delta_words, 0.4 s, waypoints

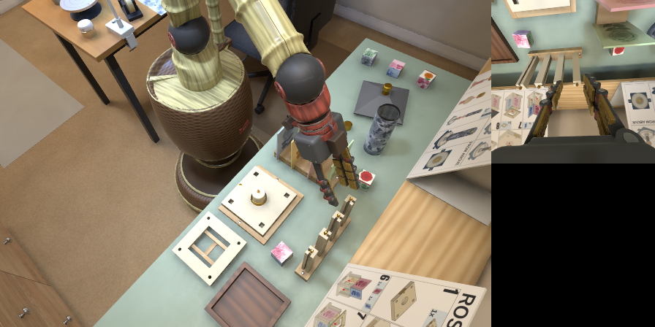R 146 651 314, 33 89 -32, 68 1 73, 46. Camera 848, -8 86 51, 100 9 0

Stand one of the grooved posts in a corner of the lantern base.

R right 24 up 1 near 10 ccw 2 tipright 1
